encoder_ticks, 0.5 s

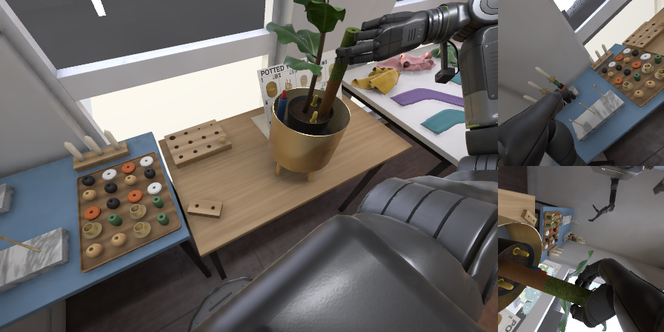R joints -29 66 72 92 131 -88 -122, 333 -528 456, 90 12 -42, -11 99 4, 32, tips 13 23 124, 23 70 126, 7 69 125, -10 43 56, -22 42 51. L joints 101 97 -87 121 89 -65 11, 371 402 340, 0 0 -100, -97 26 0, 96, tips 15 31 112, 21 -124 112, 4 -125 113, -13 -125 110, -29 -121 89. Torso joints 316. Base. Head -36 52. Camera 62 -45 679, 48 -36 -80, -59 -81 1
1715,2798,2865,3100,3538,1051,655,32,13,23,124,23,70,126,7,69,125,-10,43,56,-22,42,51,3197,3149,1058,3426,3062,1309,2172,96,15,31,112,21,-124,112,4,-125,113,-13,-125,110,-29,-121,89,316,0,0,2048,1638,2637

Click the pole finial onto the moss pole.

1717,2677,2937,3254,3481,1045,724,52,14,13,124,23,80,125,7,79,125,-10,39,63,-21,39,57,3196,3149,1058,3426,3062,1310,2172,96,15,31,112,21,-124,111,4,-125,113,-13,-125,110,-29,-121,88,316,0,0,2048,1639,2637
